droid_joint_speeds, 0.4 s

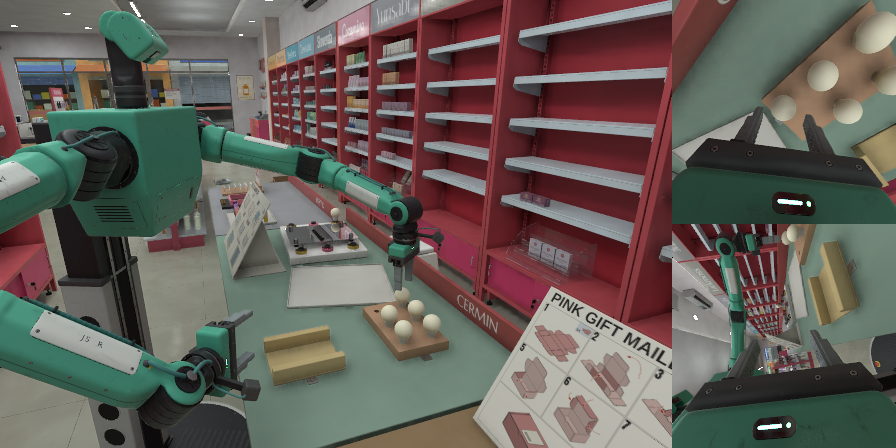R joints 54 86 -98 105 3 56 -46, 412 -351 183, 22 96 -16, 0 -16 -99, 74. L joints 77 8 -93 50 83 -77 14, 742 57 107, 0 0 -100, -48 -88 0, 60. Torso joints 754. Base. Camera 646 -1005 618, -8 95 -30, 100 8 -2

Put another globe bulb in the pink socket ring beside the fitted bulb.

[0.00, 0.00, 0.00, 0.00, 0.00, 0.00, 0.00, 0.33, -0.10, -0.04, 0.00, -0.11, -0.05, 0.09, -0.06, 0.46, 0.000, 0.000, 0.000, 0.000]
